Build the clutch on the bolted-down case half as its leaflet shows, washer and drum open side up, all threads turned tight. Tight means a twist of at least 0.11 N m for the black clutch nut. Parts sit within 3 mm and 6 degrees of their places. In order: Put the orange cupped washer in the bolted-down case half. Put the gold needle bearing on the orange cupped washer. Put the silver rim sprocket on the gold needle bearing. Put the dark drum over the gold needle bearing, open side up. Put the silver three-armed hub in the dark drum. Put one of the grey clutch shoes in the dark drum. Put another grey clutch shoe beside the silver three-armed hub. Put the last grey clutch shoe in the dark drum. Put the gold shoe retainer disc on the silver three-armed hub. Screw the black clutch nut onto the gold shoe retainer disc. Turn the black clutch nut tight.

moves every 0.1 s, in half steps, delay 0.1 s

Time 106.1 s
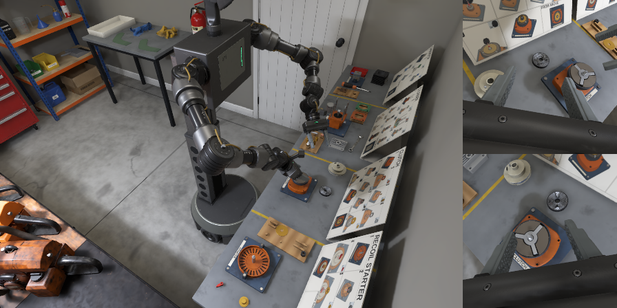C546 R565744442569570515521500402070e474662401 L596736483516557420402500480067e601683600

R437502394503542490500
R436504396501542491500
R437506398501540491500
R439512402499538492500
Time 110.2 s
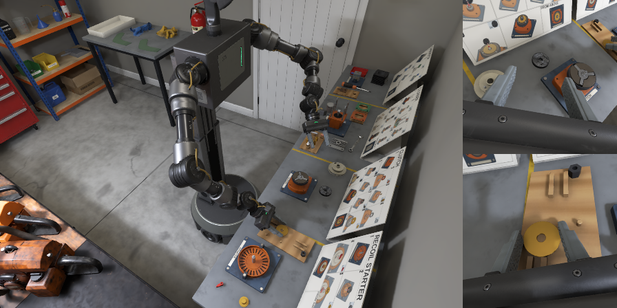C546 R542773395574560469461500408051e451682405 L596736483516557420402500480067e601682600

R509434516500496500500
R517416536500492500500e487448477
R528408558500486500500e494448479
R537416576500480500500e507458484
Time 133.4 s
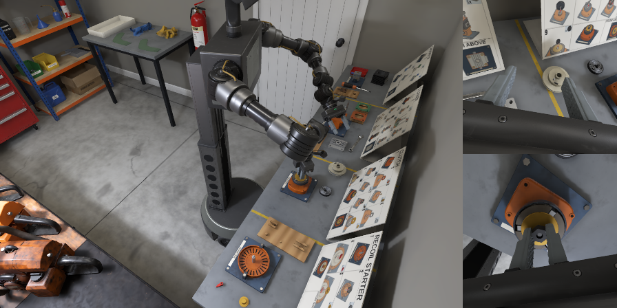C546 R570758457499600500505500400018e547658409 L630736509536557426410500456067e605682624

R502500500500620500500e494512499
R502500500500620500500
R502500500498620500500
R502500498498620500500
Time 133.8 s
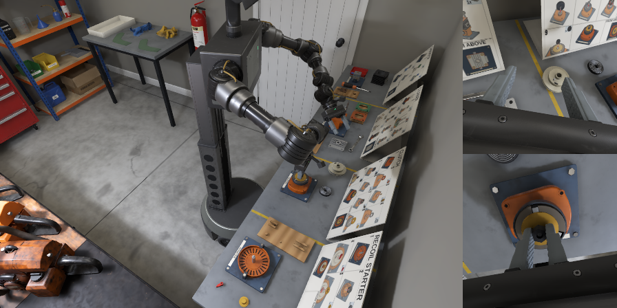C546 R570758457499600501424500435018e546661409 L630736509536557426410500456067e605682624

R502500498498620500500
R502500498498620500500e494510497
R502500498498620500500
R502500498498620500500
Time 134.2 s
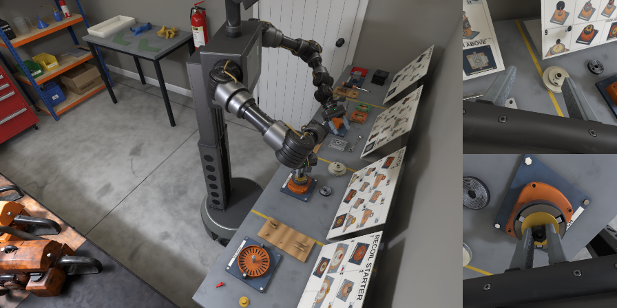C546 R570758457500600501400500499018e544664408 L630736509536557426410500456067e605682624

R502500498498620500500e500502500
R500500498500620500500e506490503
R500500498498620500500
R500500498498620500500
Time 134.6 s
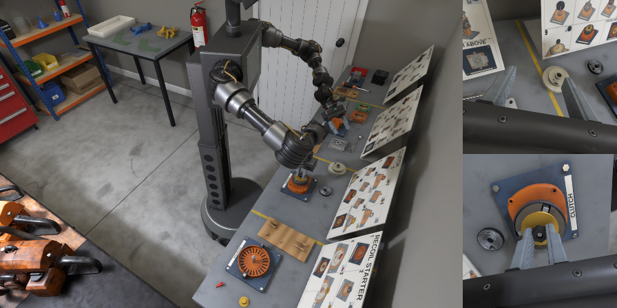C546 R570758457500600501430500572018e544664408 L630736509536557426410500456067e605682624

R500500498500620500500e496510501
R500500498500620500500e504492501
R500500498500594500500
R500500498500554500500
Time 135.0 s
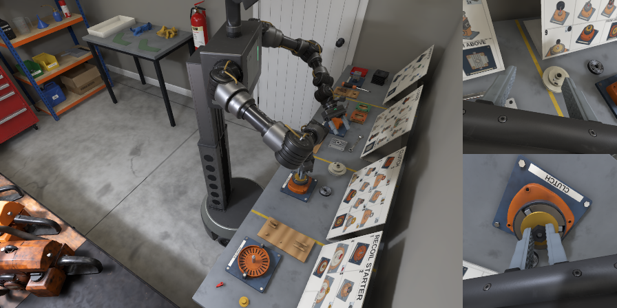C546 R570758457501600500499500600018e544664408 L630736509536557426410500456067e605682623

hold
hold
hold
R500500500500500500510
hold
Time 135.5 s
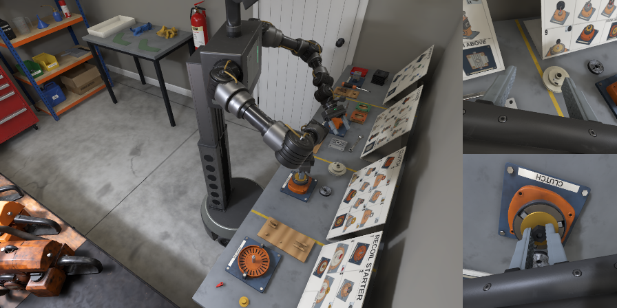C546 R570758457501600500507500600018e544664408 L630736509536557426410500456067e605682623

hold
hold
R500500500500474500500
R500500500500432500500e508486503
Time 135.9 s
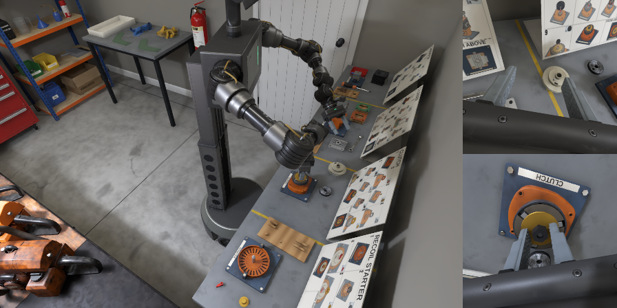C546 R570758457501600500503500600028e544664408 L630736509536557426410500456067e605682623

R500500500500398500500
R498498500500382500500
R498500500500378500500
R500500500500378500500e511482505
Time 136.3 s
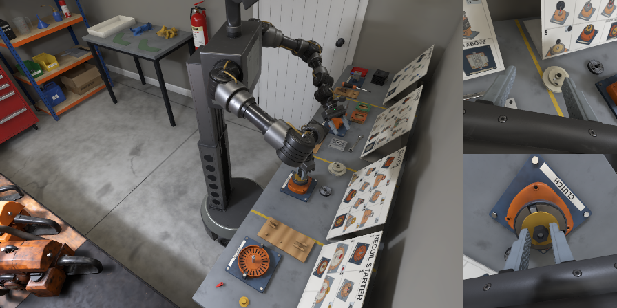C546 R570758457500600500435500576028e545661408 L630736509536557426410500456067e605682623

R500500500500380500500
R500498502500382500500
R500498502500380500500
R500500500500380500500e511484507
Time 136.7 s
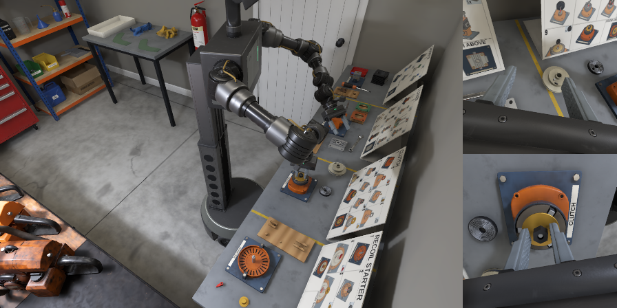C546 R570758457500600501401500516028e547658409 L630736509536557426410500456067e605682624

R498500498500380500500
R500500498500380500500
R500500500500380500500
R500500500500380500500e513480508
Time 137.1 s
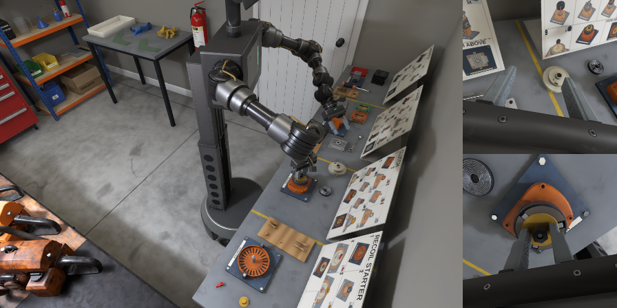C546 R570758457499600500427500432028e549656410 L630736509536557426410500456067e605682624

R500498502500382500500
R498500500500380500500
R500500500500382500500
R500500500500380500500e511482509
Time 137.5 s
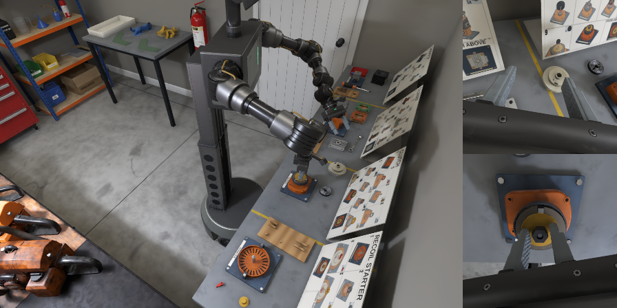C546 R570758457499600500488500401028e551652412 L630736509536557426410500456067e605683624

R500500500500380500500e504494503
R500498500500380500500
R498500500500380502500
R500498500500378500500e500498500
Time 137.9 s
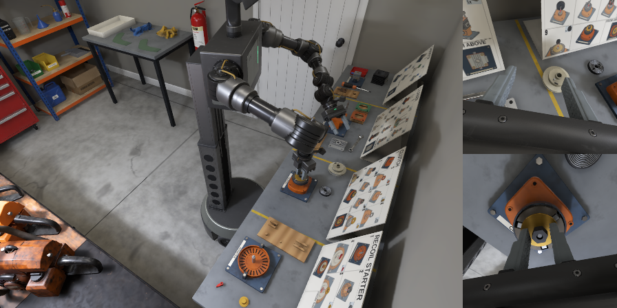C546 R570758457499600499570500429028e552651413 L630736509536557426410500456067e605682623

R500500500502380500500e493508495
R500500500502380500500
R500500498500380500500
R500500500500380500500
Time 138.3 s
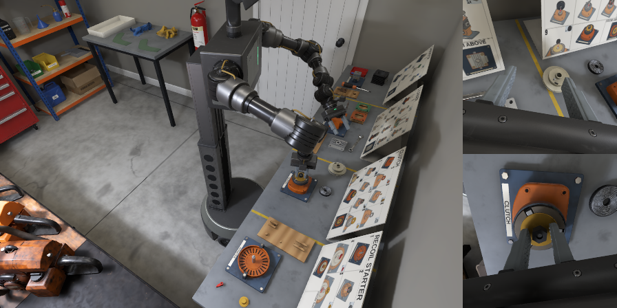C546 R570758457500600500600500502028e552651412 L630736509536557426410500456067e605683624

R500500502500404500500
R500500500500446500500
hold
hold
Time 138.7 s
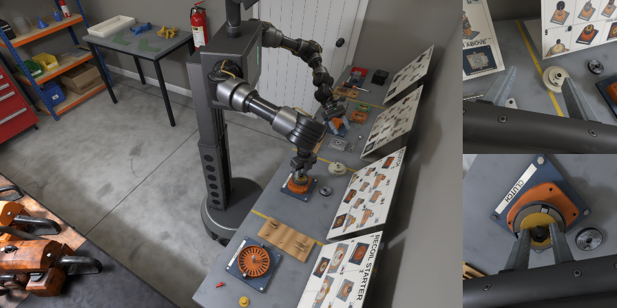C546 R570758457500600500590500544028e553649413 L630736509536557426410500456067e605683624

R500500500500502500472
hold
hold
hold
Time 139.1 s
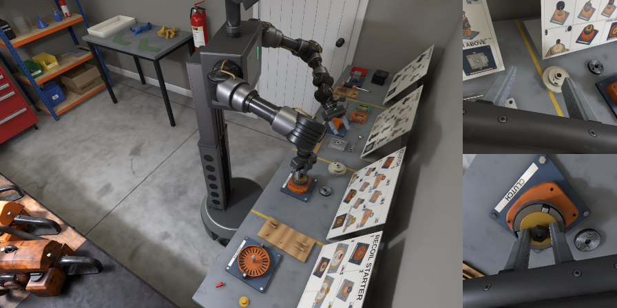C546 R570758457500600499590500544019e553649413 L630736509536557426410500456067e605683624

hold
hold
R500500500500524500500
R500500500500566500500
R500500500500602500500
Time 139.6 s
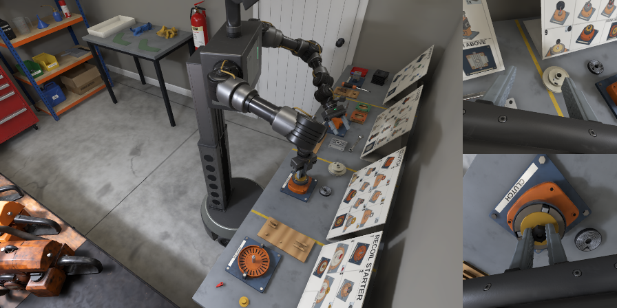C546 R570758457500600499596500527018e552650413 L630736509536557426410500456067e605683624

R500500500500618500500e494514497
R500500502500620500500
R500500502500620500500
R500500502500620500500
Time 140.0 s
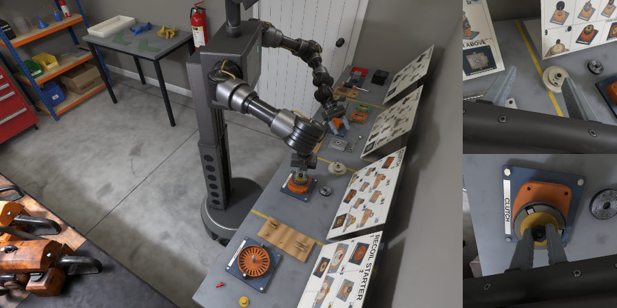C546 R570758457500600500587500451018e551653411 L630736509536557426410500456067e605682624

R502500502500620500500
R502500500500620500500e494512497
R502500500500622500500
R502500500500622500500
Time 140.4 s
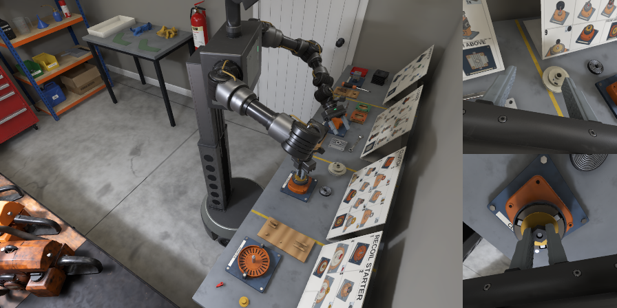C546 R570758457499600500534500406018e549656410 L629736509536557426410500456067e605683624

R502500500500620500500
R502500500500620500500
R502500500500620500500e494510497
R502500498500620500500
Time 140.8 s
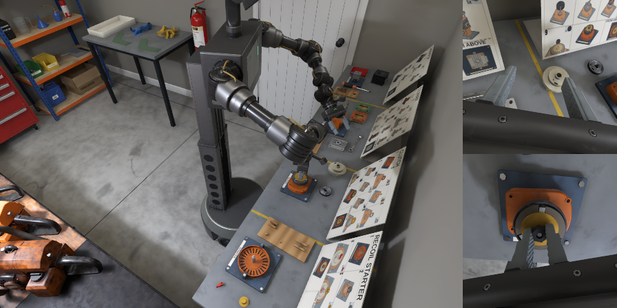C546 R570758457500600500456500410018e547660409 L630736509536557426410500456067e605682624

R502500498500618500500
R502500498500620500500
R502500498500620500500
R502500498500622500500
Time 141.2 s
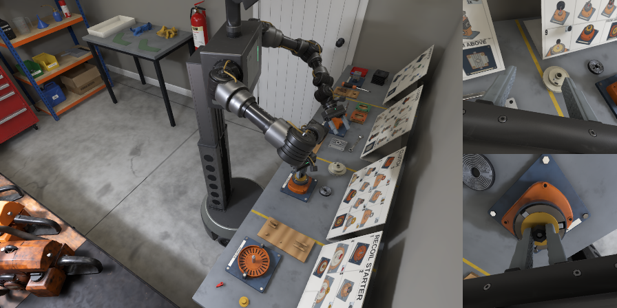C546 R570758457500600501402500479018e545663408 L630736509536557426410500456067e605682624

R502500498500620500500e494510499
R502500498500620500500
R500500498500620500500
R500500498500620500500e502496500
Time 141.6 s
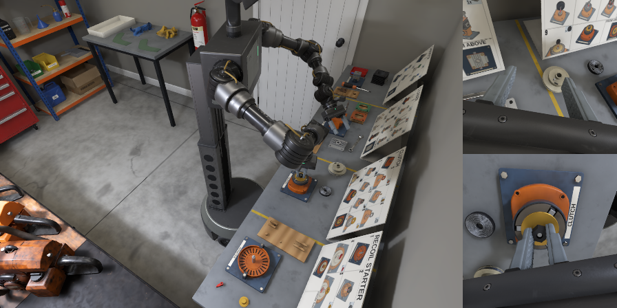C546 R570758457500600501417500556018e543665408 L630736509536557426410500456067e605682624

R500500498500620500500
R500500498500620500500e502496500
R500500498500620500500
R500500498500596500500
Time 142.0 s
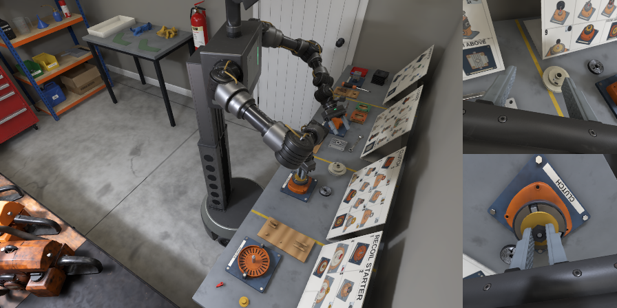C546 R570758457501600500483500599018e544665408 L630736509536557426410500456067e605682624

R498500498500552500500
R498500498500518500500
hold
hold
